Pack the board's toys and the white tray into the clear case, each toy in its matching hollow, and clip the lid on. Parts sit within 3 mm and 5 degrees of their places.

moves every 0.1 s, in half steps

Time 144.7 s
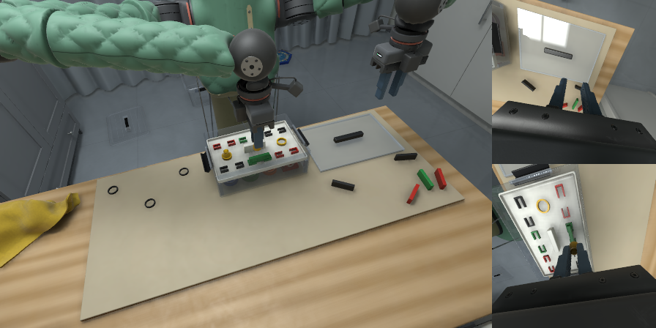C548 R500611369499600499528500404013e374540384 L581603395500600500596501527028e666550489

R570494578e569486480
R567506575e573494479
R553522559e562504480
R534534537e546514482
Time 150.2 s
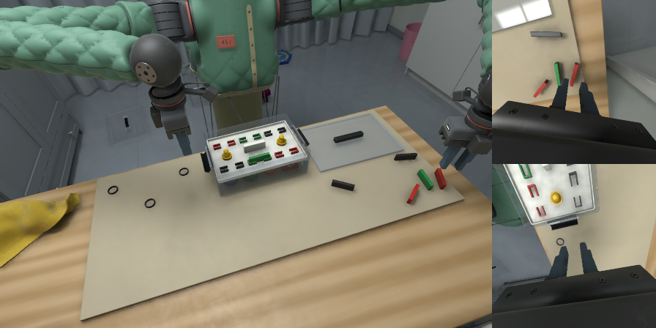C548 R454608362500600500528500404024e337548404 L613629356499600500598501481022e662560473

R398484464e440526544 L497504501
R395482461e444526546 L497502501
R394482463e451524544
R397482466e456522542
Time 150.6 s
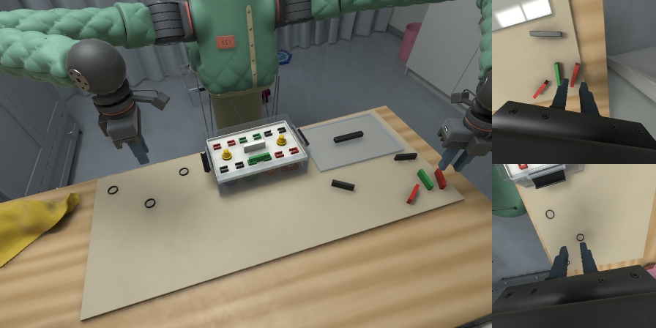C548 R431605354500600500528500404024e323553416 L613630356499600500598501481022e662561473

R402482465e462524535
R425486473e475520523
R447492481e487512512 L501498503
R475494493e497506501
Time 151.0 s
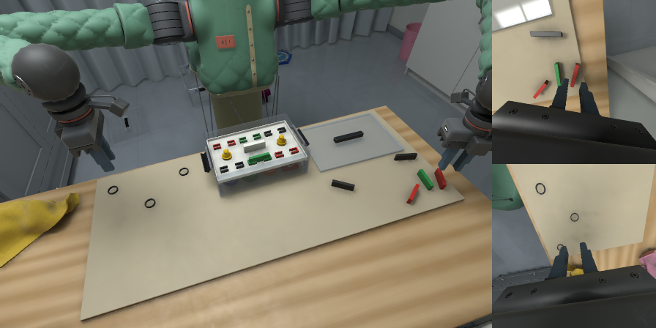C548 R417603349500600500528500404024e315557423 L613629356499600500598501481022e662560473

R492496499e504500495
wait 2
R501496503
hold
R502496501
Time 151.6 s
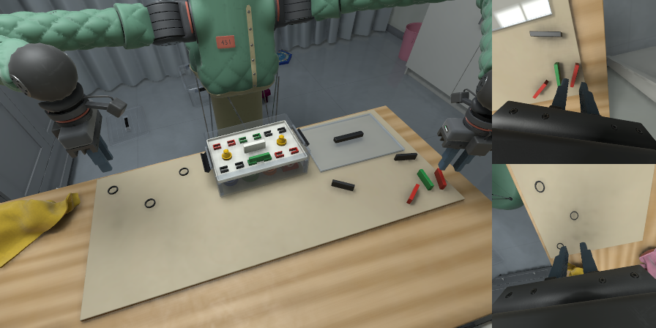C548 R416603348500600500528500404024e315557424 L613630356499600500598501481022e662561473

R504496501
hold
hold
hold
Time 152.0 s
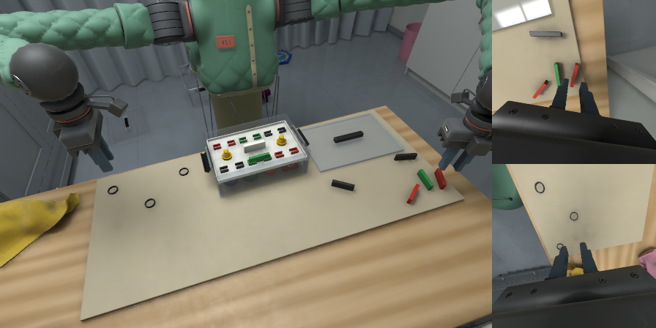C548 R417603348500600500528500404024e315557424 L613630356499600500598501481022e662561473

L499520502
L501542503500502500500
L501544503
L501530503
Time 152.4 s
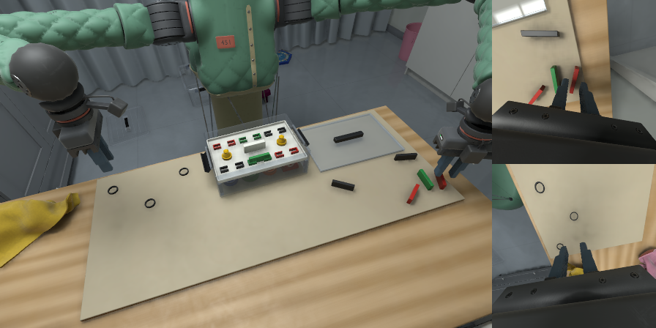C548 R416603348500600500528500404024e315557424 L613636356499600500598501481022e663564472

L499518504
L499510504
hold
hold
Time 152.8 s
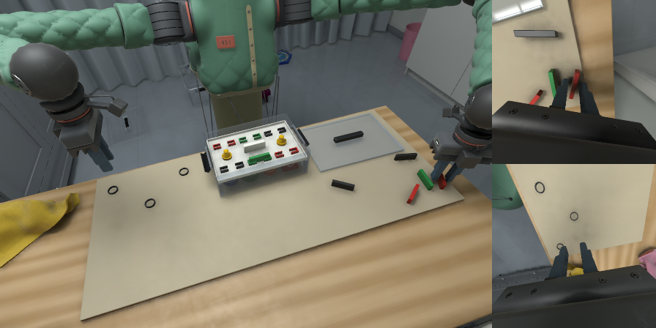C548 R417602348500600500528500404024e315557424 L613640356499600500598501481022e663565472

L500498500500500500478
hold
hold
hold
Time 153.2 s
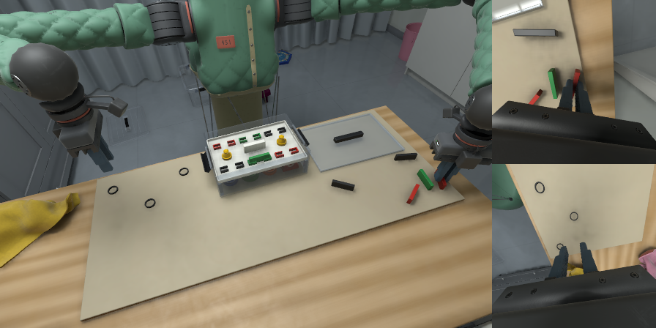C548 R417603348500600500528500404024e315557424 L613640356499600500598501481007e663565472

hold
hold
L492468504e492488487
L481440506501502498500e489472488
L456428510501514498500
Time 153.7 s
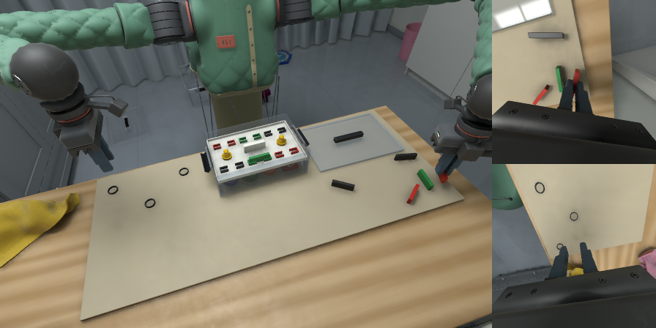C548 R417602348500600500528500404024e315557424 L611634356500600500598500480007e662562472

L431434516500526500500
L411448517500532500500
L402464520500534500500e477480462
L395476520500534500500e473478457
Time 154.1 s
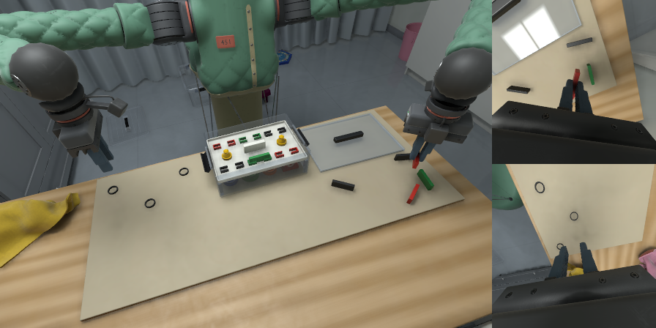C548 R416603348500600500528500404024e315557424 L590623360500600500590499456007e659557468

L395478520499534502500e472482454
L395482522499536502500e469486451
L396482523500536500500e466486448
L397484521502534501500e464488445
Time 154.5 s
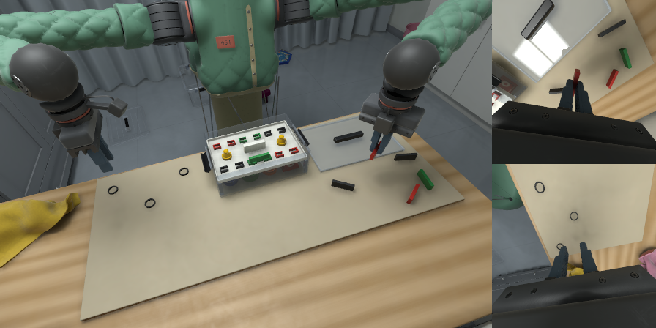C548 R416603348500600500528500404024e315557424 L567619365501600499575499434007e653552459

L397482521501534503500e459488441
L397482521500534500500e457486442
L396482523500534500500e453486441
L397482521499534502500e449488440
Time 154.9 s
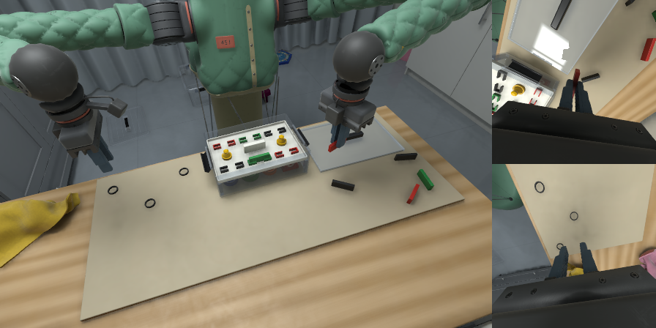C548 R416603348500600500528500404024e315557424 L544616369500600500555500417007e645548448

L397482521499534502500e447488439
L399486522500534500500e444490438
L403490521500534500500e441494439
L422506517499526502500e452504449
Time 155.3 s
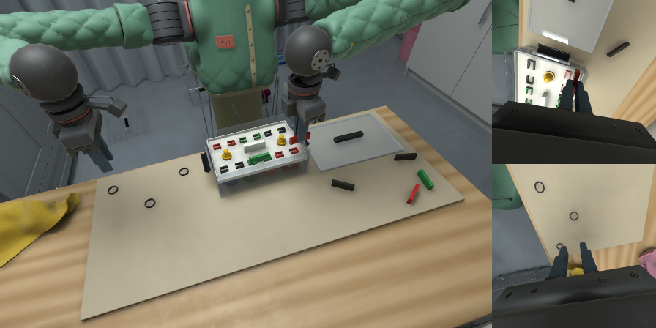C548 R416603348500600500528500404024e315557423 L522614373501600500532500405007e633544436

L445522512499516502500
L474528508
L492526504
L499518502
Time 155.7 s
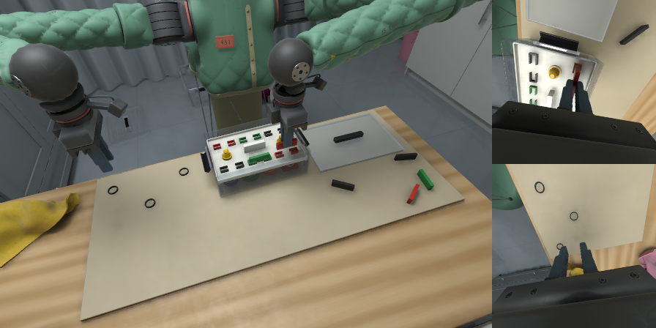C548 R417603348500600500528500404024e315557423 L517620374500600500528500404007e629546431

L501510503
L501506503
L501504503
hold
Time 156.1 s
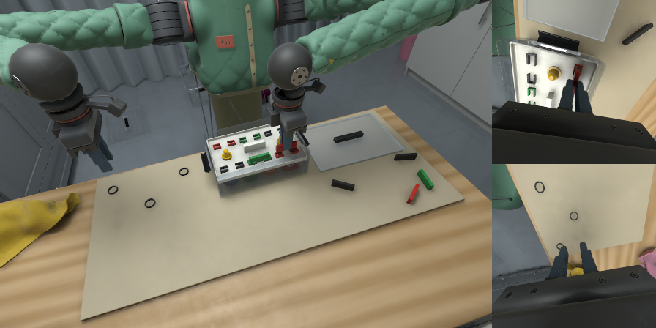C548 R416603348500600500528500404024e315557424 L517622374500600500528500404007e629548430

L502500501
hold
L501498503
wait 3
L501498503500502500500
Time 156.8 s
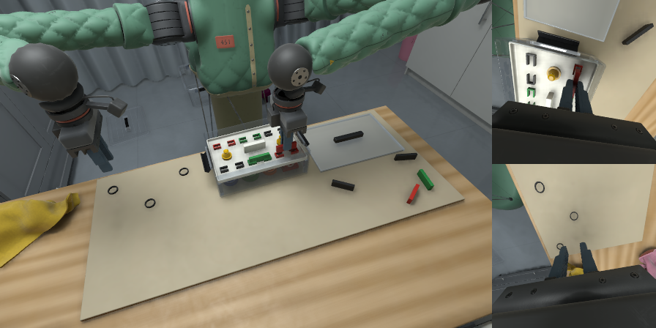C548 R416603348500600500528500404024e315557423 L517622374500600500528500404007e629548430

hold
L502500501
L502500501
L501502503
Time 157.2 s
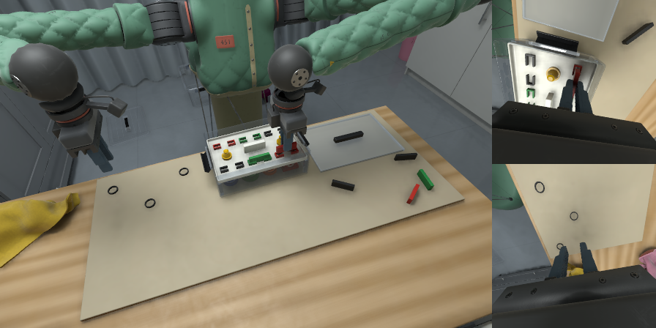C548 R416603348500600500528500404024e315557423 L517622374500600500527500404007e629548430

L501506503
L501508503
L501508503
L501498503
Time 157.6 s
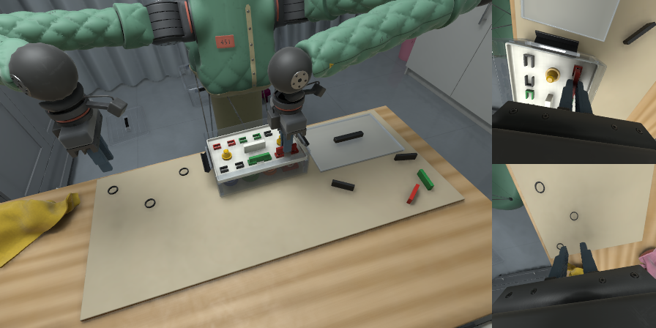C548 R416602348500600500528500404024e315557423 L517624374500600500527500404007e629549430

hold
hold
hold
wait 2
L501492503
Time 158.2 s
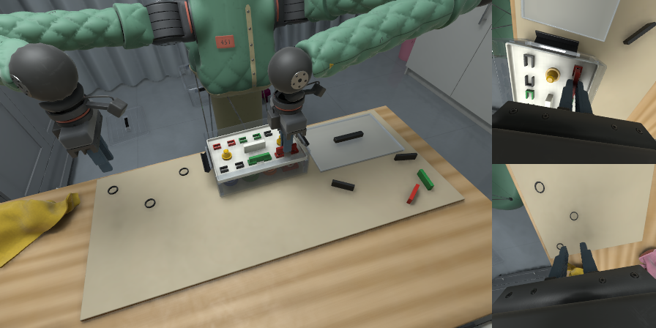C548 R416603348500600500528500404024e315557423 L517624374500600500527500404007e629549430

L501490504
L501490504
hold
hold
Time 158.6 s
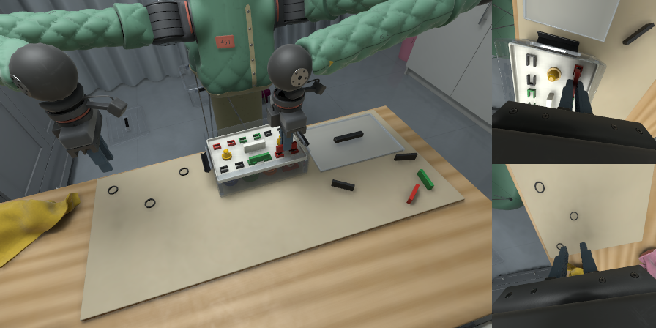C548 R416603348500600500528500404024e315557423 L517622374500600500527500404007e629549430

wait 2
L502498501
L503498499
L503500499
hold
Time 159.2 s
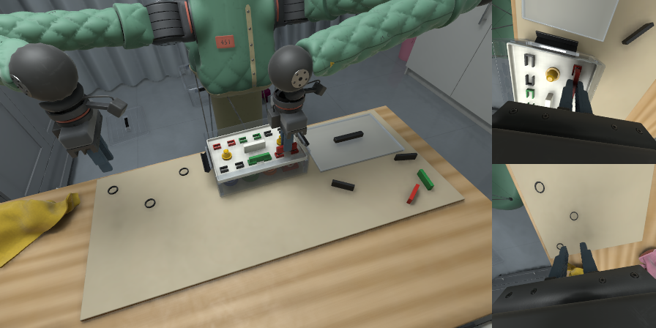C548 R416603348500600500528500404024e315557423 L517623374500600500527500404007e629549430

L501502503
L501506503
L501508503
L501508503
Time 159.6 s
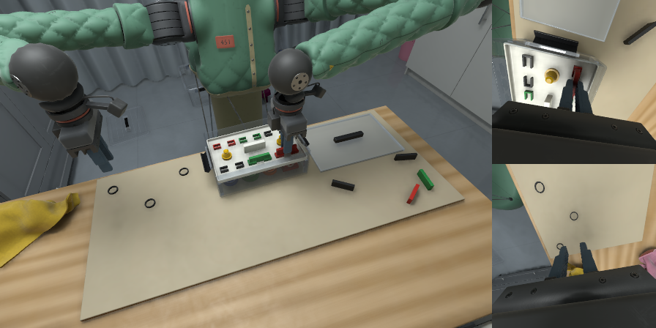C548 R416603348500600500528500404024e315557423 L517625374500600500527500404007e629550430

L501506503
L501502503
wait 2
L501498503500500500511
hold
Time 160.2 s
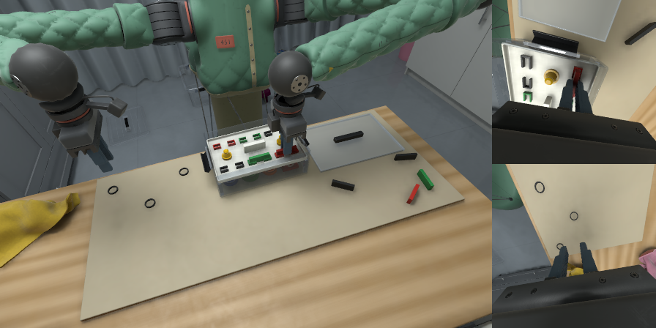C548 R416603348500600500528500404024e315557423 L517626374500600500527500404007e629550429

hold
hold
L502490501500500500504
L507470498500506500500
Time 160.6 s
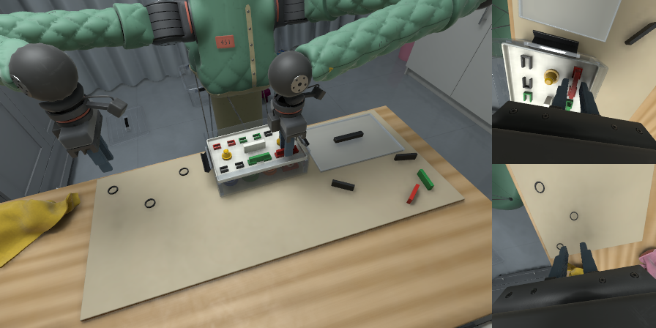C548 R416603348500600500528500404024e315557423 L517625374500600500527500404022e629550430

L517452493500514500500e504488508
L538450484500524500500e514494515
L556464473500532500500e523508519
L570486465500536500500e531520521
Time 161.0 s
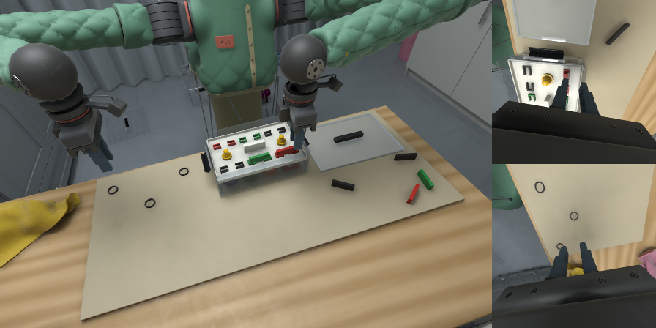C548 R416603348500600500528500404024e315557423 L524616370500600500511500401022e633548434

L573506462500536500500e526528516
L570518463500536500500e525534513
L568522465498536499500e521532512
L564524468498534499500
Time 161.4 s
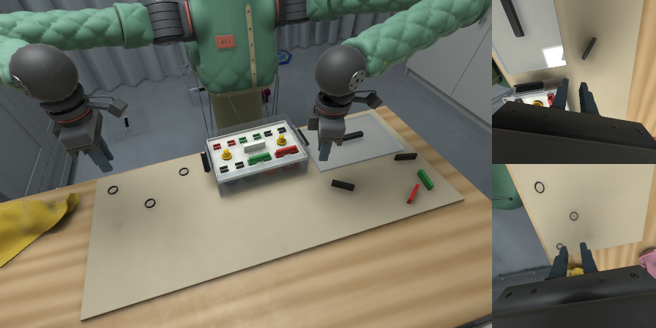C548 R416603348500600500528500404024e315557424 L539619361500600500483500401022e639554439

L562524469500532500500
L549522475500524500500
L536518483498518499500
L522516491498510499500
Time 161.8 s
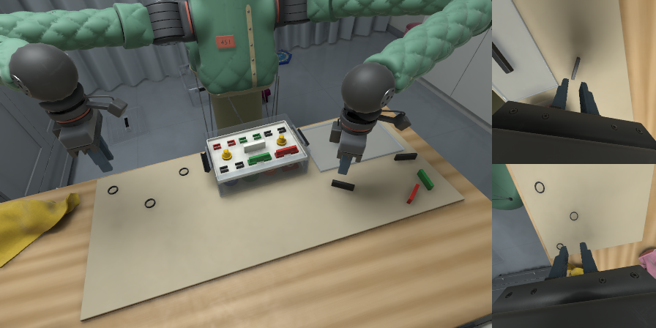C548 R416603348500600500528500404024e315557424 L550625355500600500464500407022e643559441

L515514495500506500500
L507512498500502500500
L504510501
L501508503
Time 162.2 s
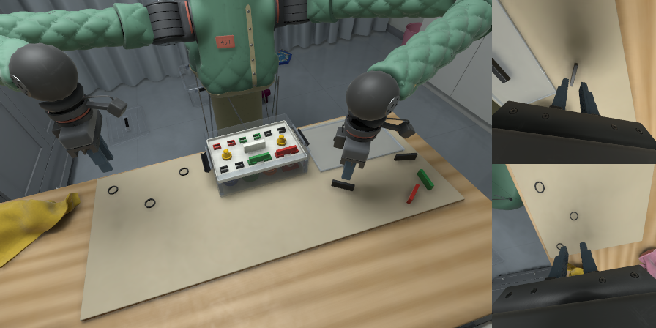C548 R416603348500600500528500404024e315557424 L552628354500600500462500407022e643561441

L501504503
L501502503
L501502503
hold
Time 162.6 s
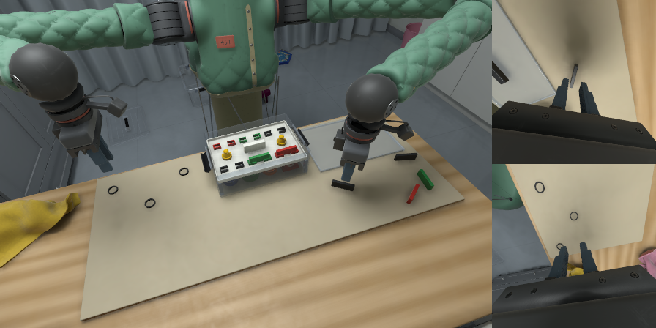C548 R416603348500600500528500404024e315557424 L552629354500600500462500407022e644562441

hold
L501498503
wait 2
L501520503e493508489
L499542504e494518487
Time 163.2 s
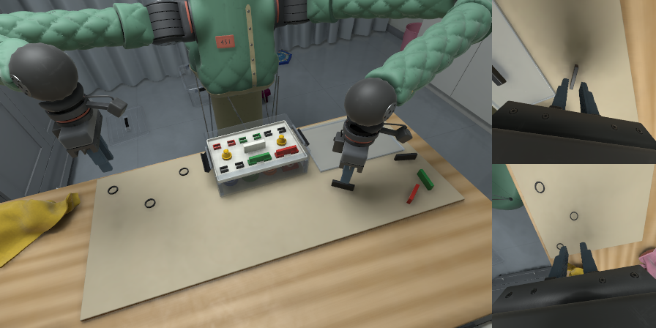C548 R416603348500600500528500404024e315557424 L552631354500600500462500407022e643562441

L499544502e496524488
L502532501e497522490
L501518503e493512489
L501510503e496512492
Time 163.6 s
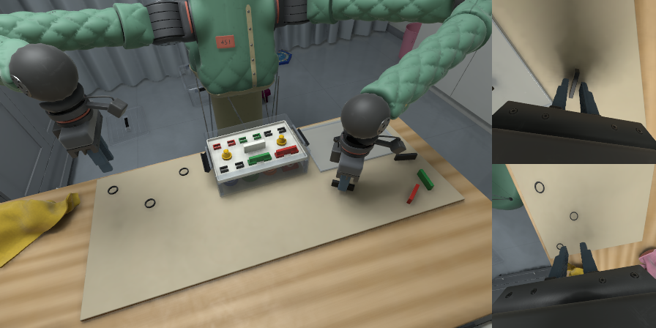C548 R416603348500600500528500404024e315557424 L552640355500600500462500407022e643565440

L501502503e494508492
hold
hold
L501498503500500500478
hold
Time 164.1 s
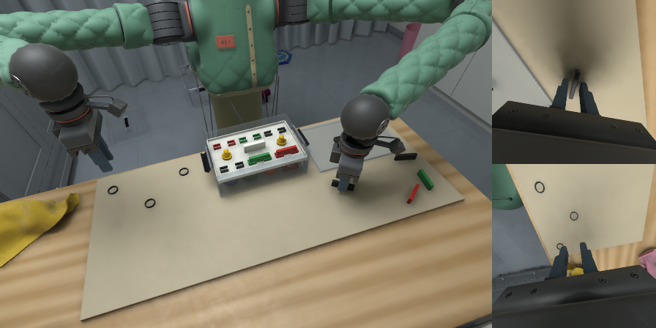C548 R416603348500600500528500404024e315557424 L552640355500600500462500407022e643565440

hold
hold
hold
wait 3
L499468502
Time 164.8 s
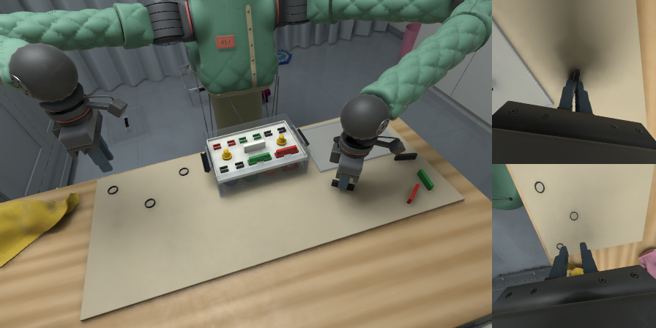C548 R416603348500600500528500404024e315557424 L552640355500600500462500407007e643565440

L496436505500498500500
L488412515500494500500
L475404527500488500500e491458501
L458414547500476500500e487454500
